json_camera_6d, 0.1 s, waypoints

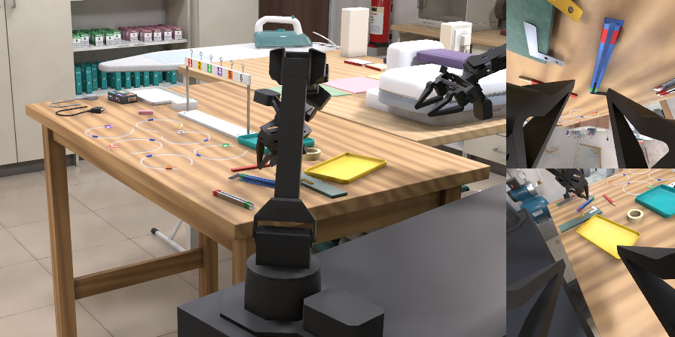R 406 -138 1883, -81 59 -2, -26 -32 91, 66. L 30 -14 1824, -46 70 54, -64 16 -75, 41. Camera 580, 1 -95 -30
{"right": {"position": [0.406, -0.138, 1.883], "rotation": [-0.530, -0.741, -0.413, -0.261, -0.321, 0.911], "gripper": 0.066}, "left": {"position": [0.030, -0.014, 1.824], "rotation": [0.619, 0.691, -0.374, -0.636, 0.162, -0.755], "gripper": 0.041}}

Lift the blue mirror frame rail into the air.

{"right": {"position": [0.407, -0.137, 1.884], "rotation": [-0.533, -0.739, -0.412, -0.260, -0.320, 0.911], "gripper": 0.066}, "left": {"position": [0.030, -0.014, 1.824], "rotation": [0.623, 0.687, -0.373, -0.637, 0.168, -0.753], "gripper": 0.033}}
